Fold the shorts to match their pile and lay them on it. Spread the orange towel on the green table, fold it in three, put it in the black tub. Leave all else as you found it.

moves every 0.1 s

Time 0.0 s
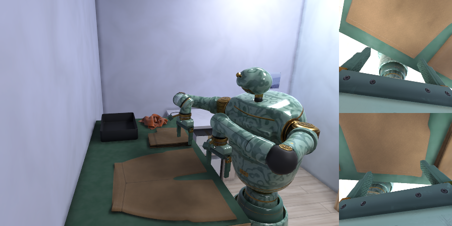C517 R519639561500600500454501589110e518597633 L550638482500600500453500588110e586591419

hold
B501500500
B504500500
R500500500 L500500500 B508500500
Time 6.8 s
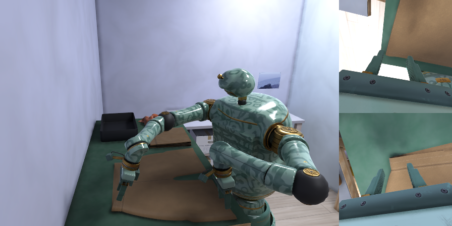C517 R447652455466594494484500599053e493598526 L551652444514599502483500599053e591595389

R497517505 L500518504
R497517505 L500519504
R497517504500499500497 L500518504500500500497
R498516504 L500517504
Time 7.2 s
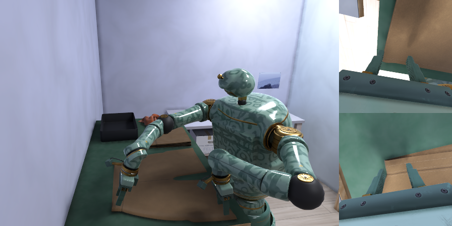C517 R446660457466594494483500599050e493602527 L551661446514599502483500599051e589599390

R498513504 L500515504
R499509503 L500509502
R499505502 L500505501501500500500
hold
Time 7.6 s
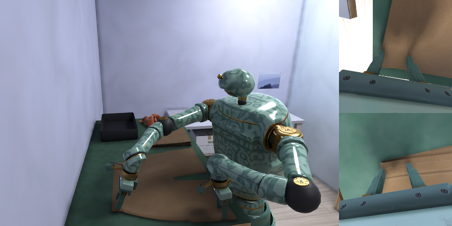C517 R445664458466594494483500599050e492605528 L550665447514599503483500599050e588602390

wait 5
L501499501
hold
hold
hold
R501500500 L500500500
R501502500 L500501500
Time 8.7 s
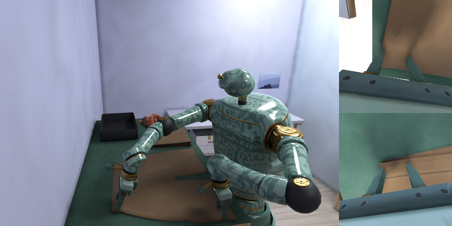C517 R445664458466594494483500599050e492605528 L550666447514599503483500599050e588602390

R501503500 L501502500
R500503500 L501502500
R500502500 L501502501
R501502500 L500502501
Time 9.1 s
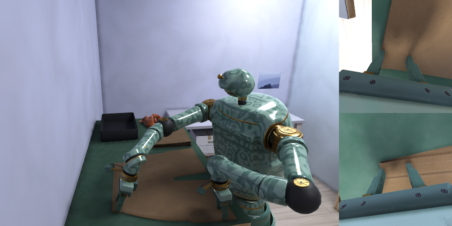C517 R445666458466594494483500599050e493606527 L551667447514599503483500599050e589603390

R501502501 L500502500
R500502501 L500502500
R500502500 L501502500
R500503500 L501502500
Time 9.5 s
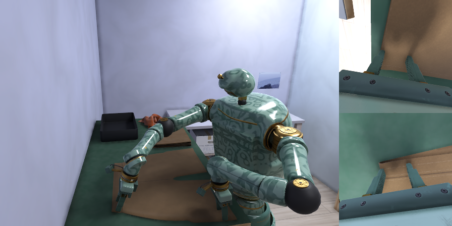C517 R445667458466594494483500599050e493606527 L551667447514599503483500599050e589603390

hold
L500502500
hold
hold
R500502501500500500495 L500502501500500500495
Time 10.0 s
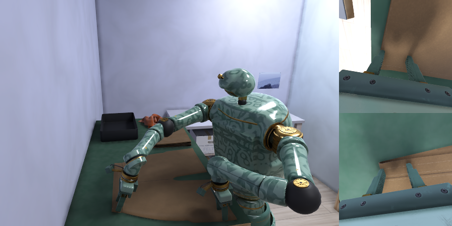C517 R445667458466594494483500599050e493606527 L550667447514599503483500599047e589603390

R500503502 L500502502
R500503503500500499490 L500502503500500500494
R499502504 L500502504
R499503504500500500495 L500502504500500499494
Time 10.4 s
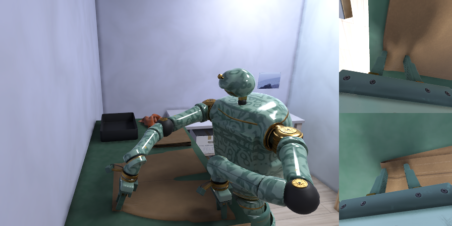C517 R445667459466594494483500598034e492606528 L550667448513599503483499599033e588603391

R499503505 L500502504
R499502505501501500494 L500502503500500500495
R499503505 L500502504
R499503504500500500494 L500502504500500499494
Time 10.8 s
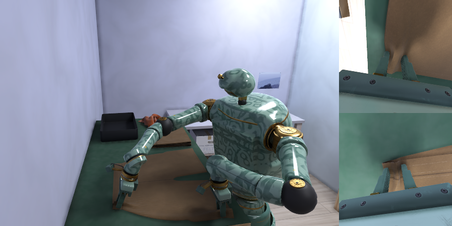C517 R445667460466594494483500599022e491606530 L550667449513599503483500599022e586604391

R498503505 L500501504
R498503505500500499495 L500502503500500500495
R499503504 L500502503
R499503504501500500493 L500502504500501500494
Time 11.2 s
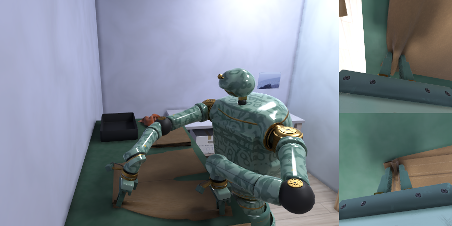C517 R445667462466594494483500599012e490606532 L550667451513599503483500599013e585604392

R499503505 L500502504
R498503505500500500496 L500502504500500499495
R498503505 L500502504
R498503504 L500502503500500499494
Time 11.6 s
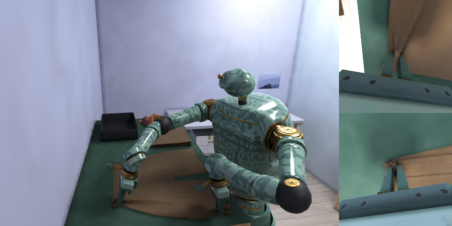C517 R444667463466594493482501598009e489606534 L549667452514599502483500599010e583604392

R499503503 L501502502500500500494
L501502501500500500495
R499503503501501500500 L501502501500500499495
L501502501500500499495
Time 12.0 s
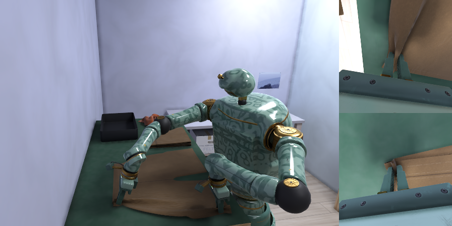C517 R444667463466594494483500599009e489606534 L549667452514599502483500598010e583604392

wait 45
L501503501
hold
L501502501
hold
hold
hold
R499502502 L501499501
R499500502 L500495502
R499496503 L500488503
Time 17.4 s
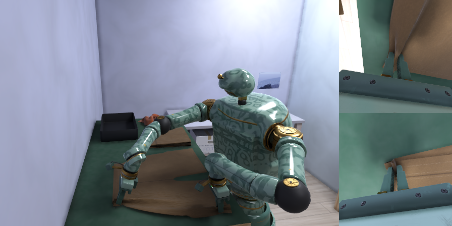C517 R444666463466594494483500599008e488606534 L549667452514599502483500599009e583604393

R499493504 L500482504500501500500
R499490505 L499478506
R499489504 L498475507
R499489504 L498475508
